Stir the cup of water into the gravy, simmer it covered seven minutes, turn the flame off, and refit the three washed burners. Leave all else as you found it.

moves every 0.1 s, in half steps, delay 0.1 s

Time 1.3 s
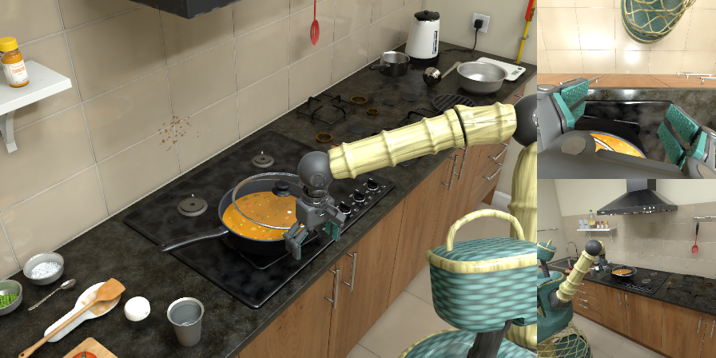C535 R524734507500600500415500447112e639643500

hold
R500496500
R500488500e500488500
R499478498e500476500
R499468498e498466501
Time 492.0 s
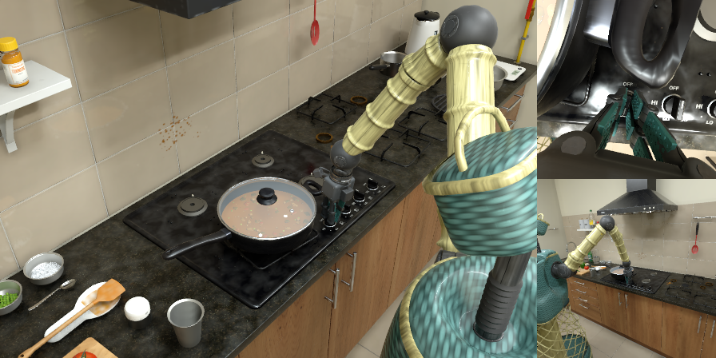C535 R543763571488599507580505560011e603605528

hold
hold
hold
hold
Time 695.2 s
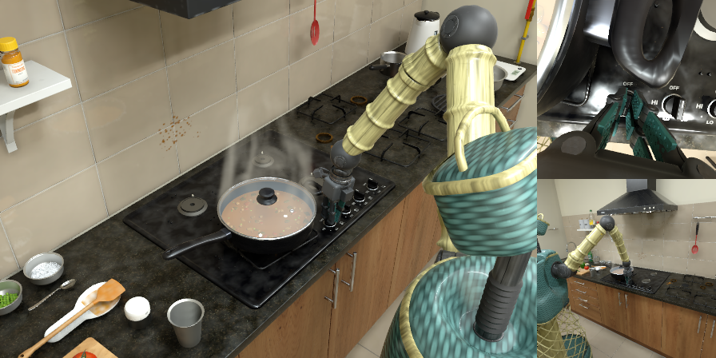C535 R544763571488599507580505560011e603605528

hold
hold
hold
hold
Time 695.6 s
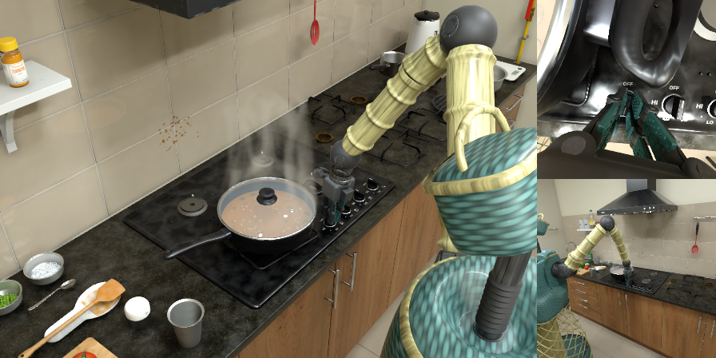C535 R544763571488599507580505560011e603605528

hold
hold
hold
hold
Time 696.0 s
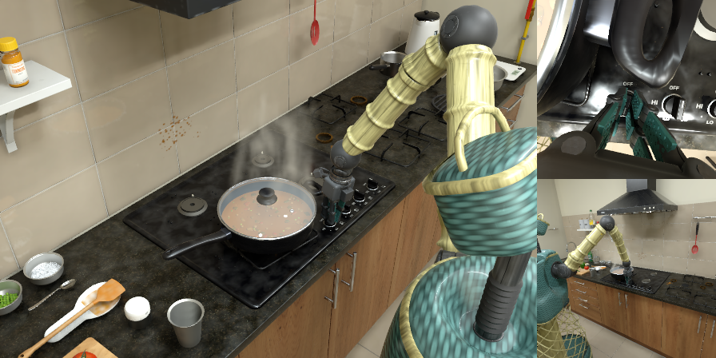C535 R544763571488599507580505560011e603605528

hold
hold
hold
hold
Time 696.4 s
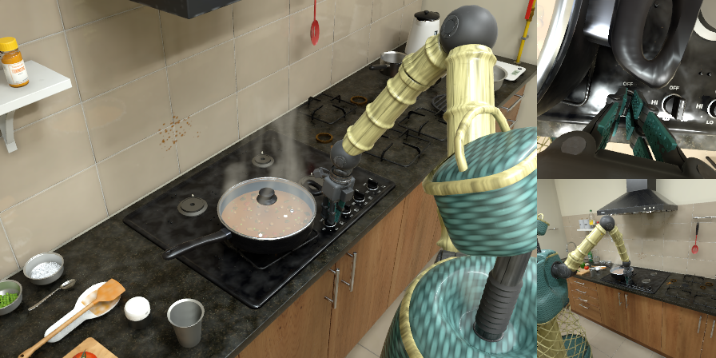C535 R544763571488599507580505560011e603605528

hold
hold
hold
hold
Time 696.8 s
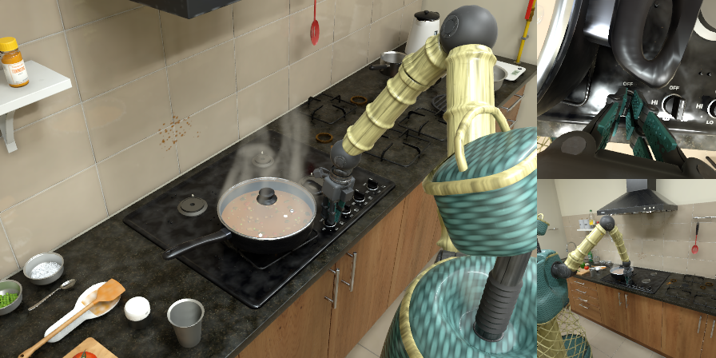C535 R544763571488599507580505560011e603605528

hold
hold
hold
hold
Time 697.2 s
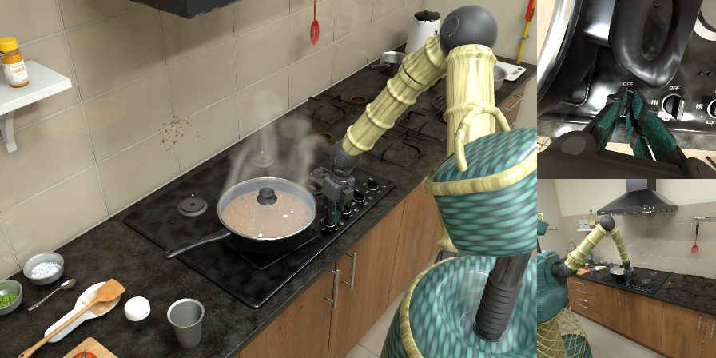C535 R544763571488599507580505560011e603605528

hold
hold
hold
hold
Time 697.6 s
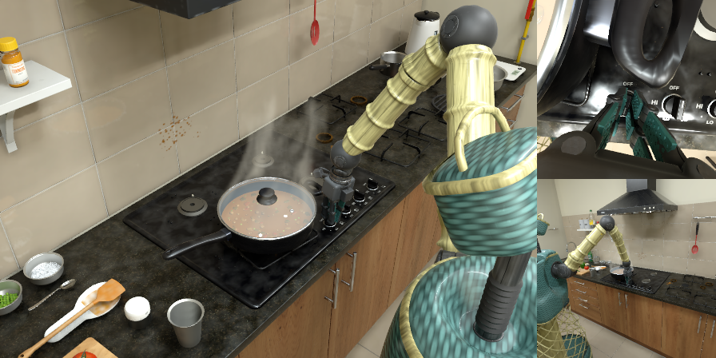C535 R544763571488599507580505560011e603605528

hold
hold
hold
hold
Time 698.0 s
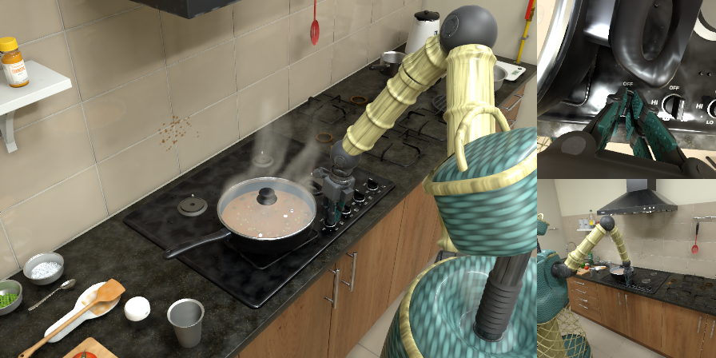C535 R544763571488599507580505560011e603605528

hold
hold
hold
hold
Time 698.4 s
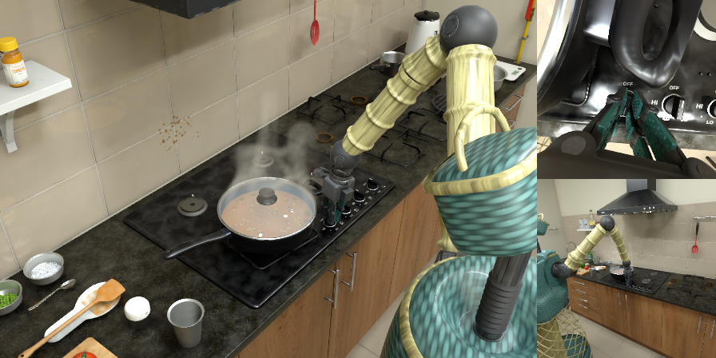C535 R544763571488599507580505560011e603605528

hold
hold
hold
hold
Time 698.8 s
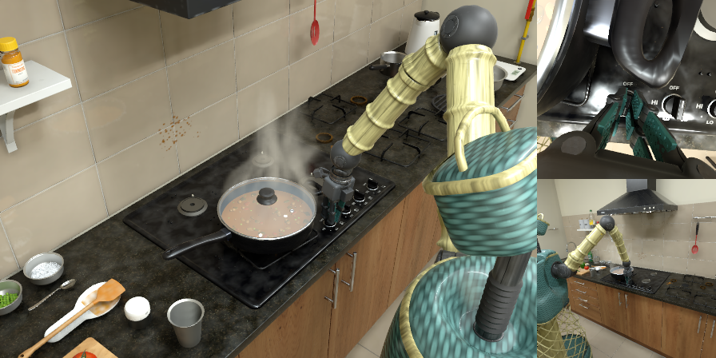C535 R544763571488599507580505560011e603605528

hold
hold
hold
hold
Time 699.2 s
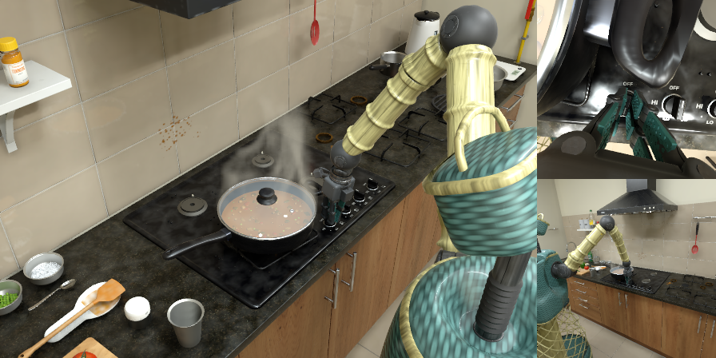C535 R544763571488599507580505560011e603605528

hold
hold
hold
hold
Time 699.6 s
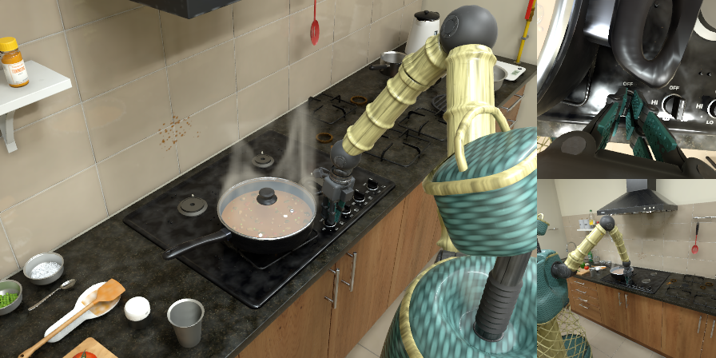C535 R544763571488599507580505560011e603605528

hold
hold
hold
hold
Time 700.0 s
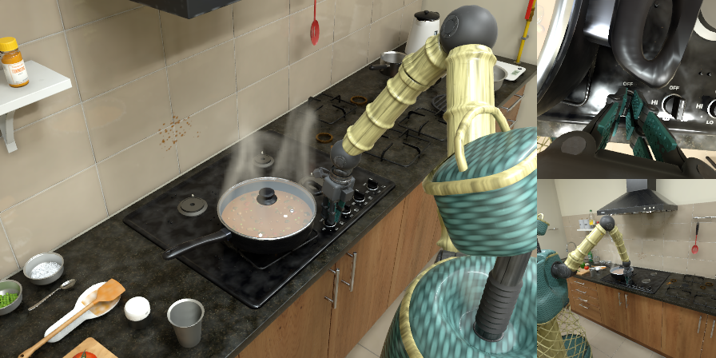C535 R544763571488599507580505560011e603605528

hold
hold
hold
hold
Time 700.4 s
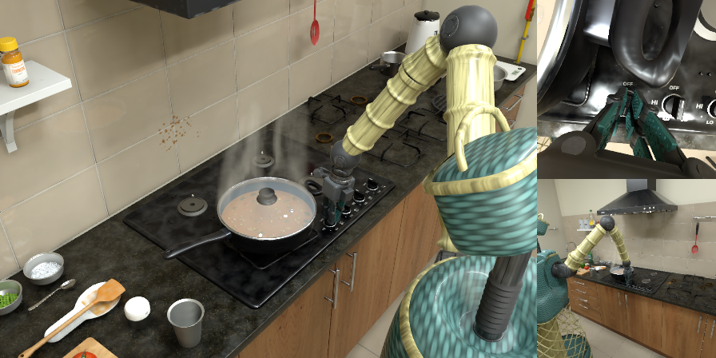C535 R544763571488599507580505560011e603605528

hold
hold
hold
hold
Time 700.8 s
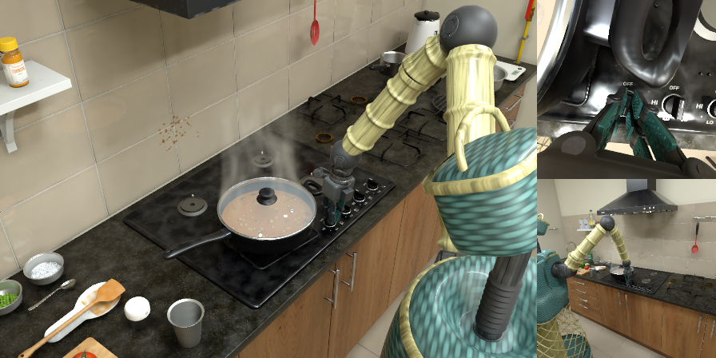C535 R544763571488599507580505560011e603605528

hold
hold
hold
hold
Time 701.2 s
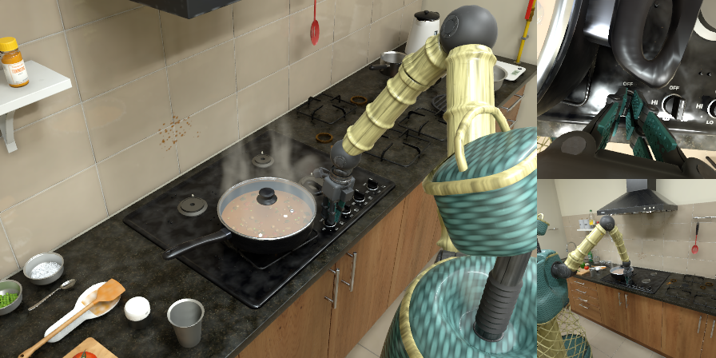C535 R544763571488599507580505560011e603605528

hold
hold
hold
hold
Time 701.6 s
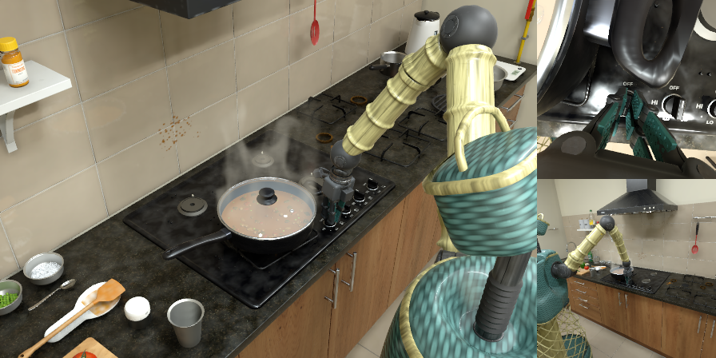C535 R544763571488599507580505560011e603605528

hold
hold
hold
hold
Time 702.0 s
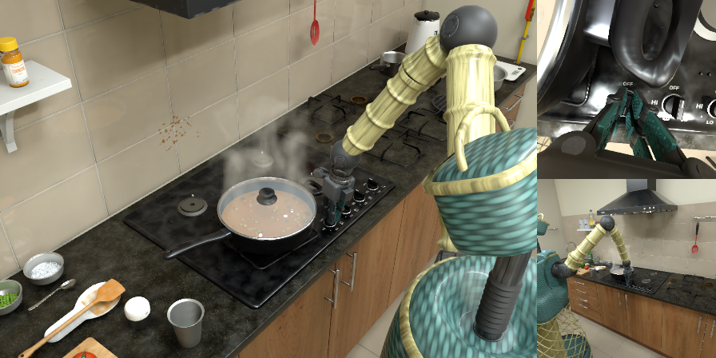C535 R544763571488599507580505560011e603605528

hold
hold
hold
hold
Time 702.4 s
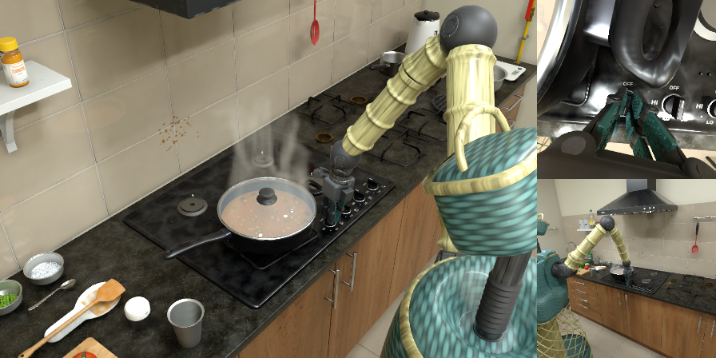C535 R544763571488599507580505560011e603605528

hold
hold
hold
hold
